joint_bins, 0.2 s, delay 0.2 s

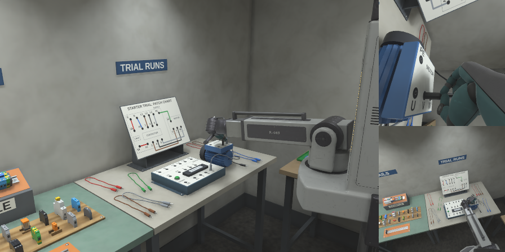R joints 16 84 68 -65 -69 37, 573 -336 156, -42 -59 -70, 67 -72 20, 0, tips 14 44 100, 20 52 102, 7 32 70, -8 29 64, -17 30 57. Torso joints 704. Base. Camera 69 1204 667, 41 -88 -26, -91 -42 -1

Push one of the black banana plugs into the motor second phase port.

128 129 127 129 128 128 0 127 118 132 126 140 133 127 131 136 128 129 132 127 130 135 128 128 128 128
